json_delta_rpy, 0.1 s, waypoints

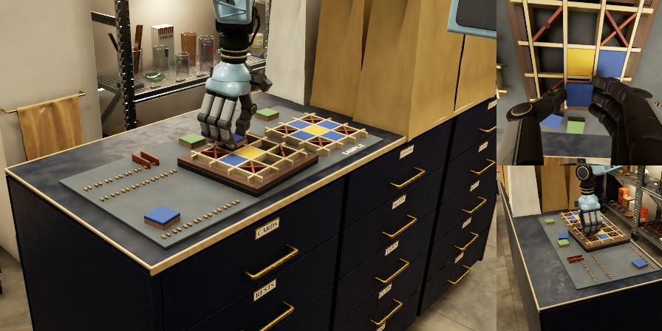R 707 68 74, 1 3 -100, -2 100 3, 43, tips 0 -34 175, 30 30 178, 0 32 178, -30 30 177. Base. Camera -117 997 574, 58 -70 -42, -76 -65 2

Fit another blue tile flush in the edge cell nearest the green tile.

{"arm": {"position": {"x": 0.0, "y": 0.1, "z": 0.3}, "grip": 0.19, "thumb": {"thumb_x": 0.0, "thumb_y": 21.5, "thumb_z": -6.8}, "index": {"index_x": 0.0, "index_y": -11.2, "index_z": -2.6}, "middle": {"middle_x": 0.0, "middle_y": -13.7, "middle_z": -3.9}, "ring": {"ring_x": 0.0, "ring_y": -11.3, "ring_z": -2.7}}}
